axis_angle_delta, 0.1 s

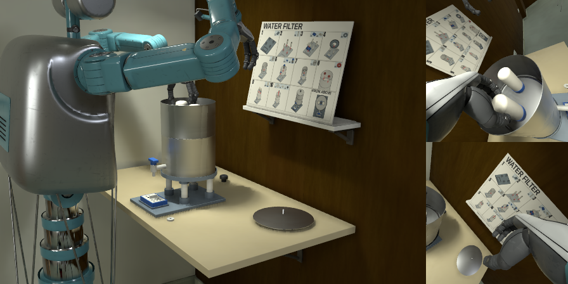R 490 -240 497, -1 0 -100, 99 17 -1, 47, tips 15 16 125, 24 77 125, 6 78 125. L 456 64 346, 0 1 -100, -63 77 1, 46, tips 15 -16 125, 24 -78 125, 6 -77 126. Base. Camera -395 -1467 618, 53 82 -23, 84 -54 1

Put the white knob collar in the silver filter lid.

right position: 0.0 0.0 0.0; gripper: 4.7; thumb: 0.0 0.0 0.0; index: 0.0 0.0 0.0; middle: 0.0 0.0 0.0
left position: 0.1 -0.1 0.0; rotation: -0.03 -0.01 1.00 23.5; thumb: 0.0 0.0 0.0; index: 0.0 0.0 0.0; middle: 0.0 0.0 0.0
base: 0.0 0.0 0.0
